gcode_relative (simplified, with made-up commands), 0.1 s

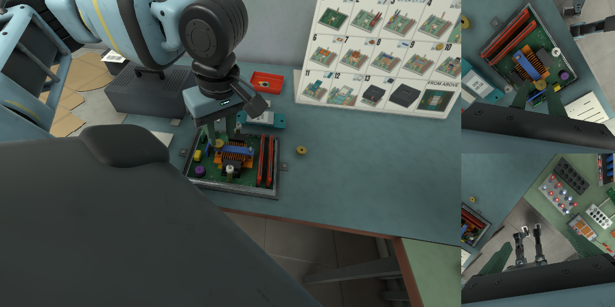R 387 -191 316, 0 0 -100, 0 -100 0, 110. L 384 254 88, 0 0 -100, -95 30 0, 33. Base. Head 43 54. Camera 197 50 400, 43 40 -81, 69 -73 0

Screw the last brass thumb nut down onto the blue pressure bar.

T2 G91 G1 X13.4 Y-11.3 Z1.8 A0.0 B0.0 C6.3 S33.3
